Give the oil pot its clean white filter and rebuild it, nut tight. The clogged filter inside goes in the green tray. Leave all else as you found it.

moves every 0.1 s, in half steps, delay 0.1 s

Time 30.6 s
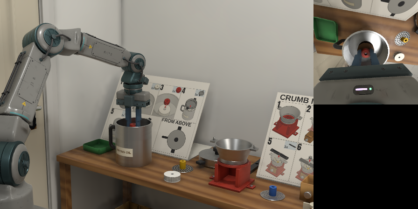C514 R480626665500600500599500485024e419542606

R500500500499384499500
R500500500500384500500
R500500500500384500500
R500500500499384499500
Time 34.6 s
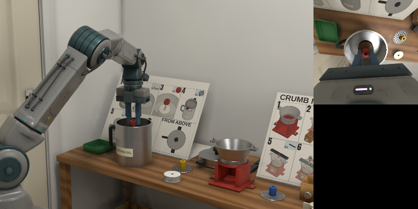C514 R480621666500600500592500461024e453543583

R512432468500518500500
R528452436500536500500
R539490409500552500500
R544522397501560501500
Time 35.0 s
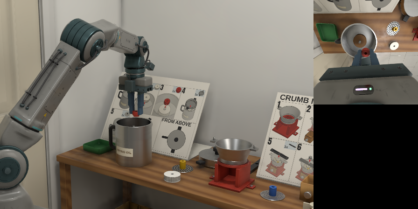C514 R485612654501600500581500441023e450536574

R543540401501558501500
R535564416499548501500
R530584433499538501500
R522602455500528500500
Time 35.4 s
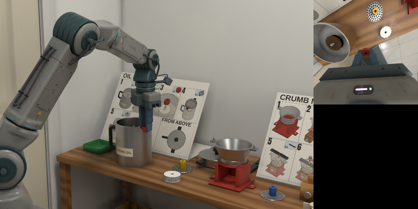C514 R493624636500600500555500416023e449533566

R514608470501518499500
R505598486499508499500
R501580496
R500546500
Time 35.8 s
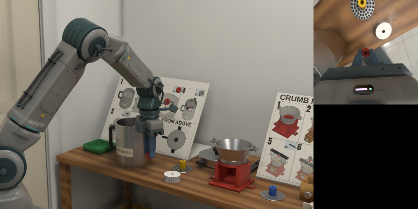C514 R495644632500600499547500412023e455538569

hold
R500500500
hold
hold
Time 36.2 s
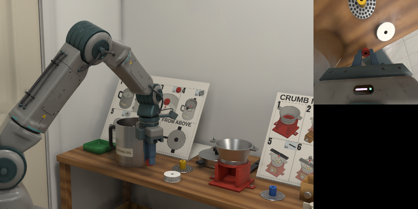C514 R495647632500600500548500412023e456539569

hold
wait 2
R500520500
R500542500
R500546500
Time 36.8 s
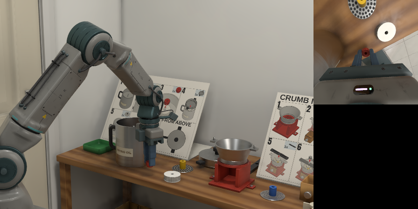C514 R495651632500600499547499412023e458540570

R500534500
R501522499
R501518499500500500519
R500510500
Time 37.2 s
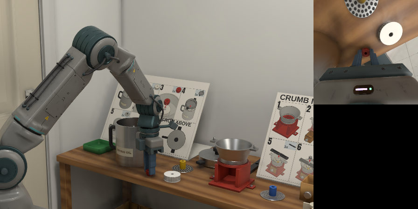C514 R495656632500600500548500412031e460542572

hold
hold
hold
hold
